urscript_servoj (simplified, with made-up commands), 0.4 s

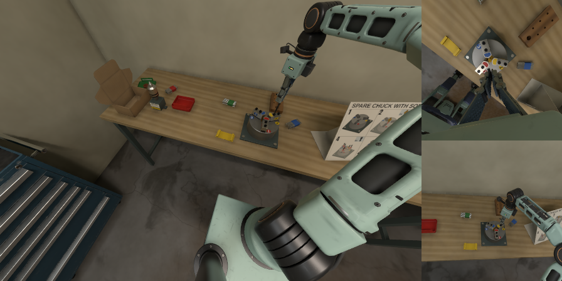R joints 40 44 67 84 -41 79 -29, 564 12 1095, 0 0 -100, 85 -52 0, 5. Torso joints 393. Base. Camera -13 157 1517, 52 17 -84, 31 -95 0
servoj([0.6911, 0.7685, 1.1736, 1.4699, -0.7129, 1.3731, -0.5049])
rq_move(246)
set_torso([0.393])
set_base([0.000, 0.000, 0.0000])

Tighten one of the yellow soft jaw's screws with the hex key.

servoj([0.6120, 0.8296, 1.0773, 1.2744, -0.7265, 1.4309, -0.3461])
rq_move(255)
